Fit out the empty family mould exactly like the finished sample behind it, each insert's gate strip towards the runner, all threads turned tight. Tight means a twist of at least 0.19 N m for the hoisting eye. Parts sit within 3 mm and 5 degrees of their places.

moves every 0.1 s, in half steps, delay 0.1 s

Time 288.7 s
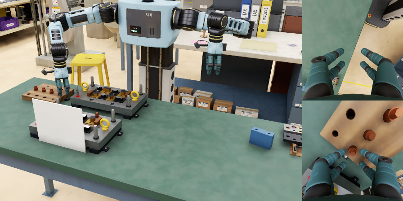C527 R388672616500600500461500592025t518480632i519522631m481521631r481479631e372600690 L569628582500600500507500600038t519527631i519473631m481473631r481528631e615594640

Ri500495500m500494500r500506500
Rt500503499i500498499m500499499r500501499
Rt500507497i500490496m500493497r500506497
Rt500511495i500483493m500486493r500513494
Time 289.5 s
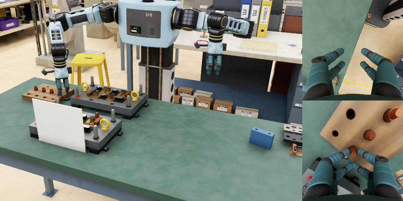C527 R388672616500600500461500592014t518487631i519517631m481505628r481494628e372600690 L569628582500600500507500600038t519527631i519473631m481473631r481528631e615594640

R500464503500498500500
R507436502500494500500
R517404502500488500500
R541384503500480500500
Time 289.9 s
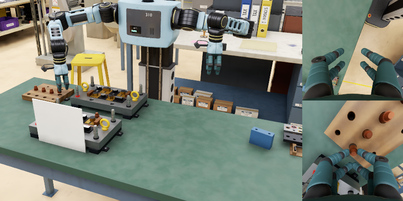C527 R389663616500600499459501591014t518487631i519517631m481505628r481494628e371598691 L569628582501600500507500600038t519527631i519473631m481473631r481528631e615594640

R572382503500474500500
R605404504500468500500
R633436504500466500500
R649466504503462500500
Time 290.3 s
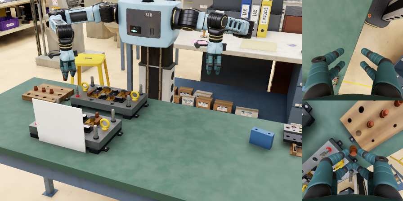C527 R402647617500600499445501583014t518487631i519517631m481505628r481494628e371595687 L569628582501600500507500600038t519527631i519473631m481473631r481528631e615594640

R657484505503460500500e524504413
R660494505502458499500
R660498505502458499500
R661500507500460497500
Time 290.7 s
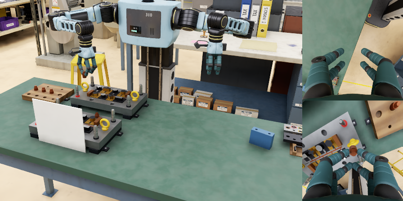C527 R424645617500600500430500571014t518487631i519517631m481505628r481494628e374595677 L569628582501600500507500600038t519527631i519473631m481473631r481528631e615594640

R661500507499460498500
R661504507499462498500
R658512507499462498500
R646534507500466497500
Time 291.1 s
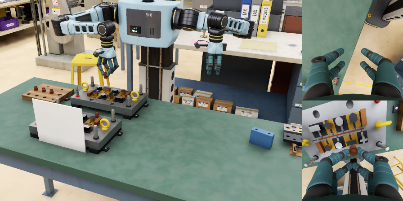C527 R450646617499600500416499554014t518487631i519517631m481505628r481494628e384598660 L569628582501600500507500600038t519527631i519473631m481473631r481528631e615594640

R624564506500470497500
R590580506499476498500
R555580504499484498500
R527560504499490498500
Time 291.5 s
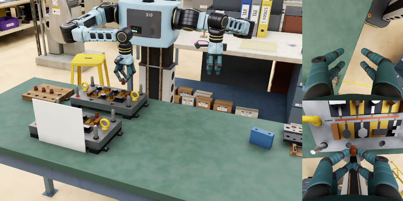C527 R469655617499600500408499540014t518487631i519517631m481505628r481494628e397602647 L570628582500600500507500600038t519527631i519473631m481473631r481528631e615594640

hold
hold
R500504503
hold
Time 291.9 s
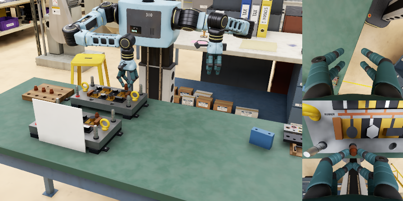C527 R471661617500600500407500537014t518487631i519517631m481505628r481494628e400606646 L569628582500600500507500600038t519527631i519473631m481473631r481528631e615594640

hold
hold
hold
hold
R497500503
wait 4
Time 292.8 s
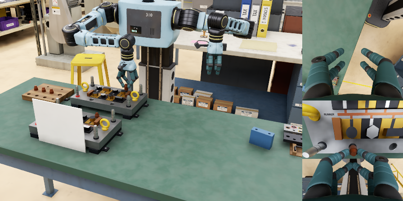C527 R471662617500600500407500537014t518487631i519517631m481505628r481494628e400606646 L569628582500600500507500600038t519527631i519473631m481473631r481528631e615594640

R501502502498500504500
R503506500499500508500t501512496i500478490
R503508500
R500508500
R500508500500500503500
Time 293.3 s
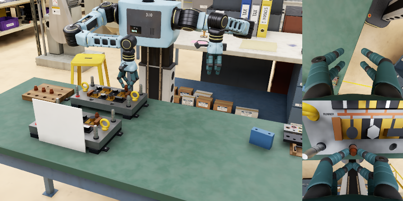C527 R471663617496600500407497537014t519486631i519517631m481505628r481494628e401606645 L569628582500600500507500600038t519527631i519473631m481473631r481528631e615594640

R498508501
R500508503
R500508503
R500508503
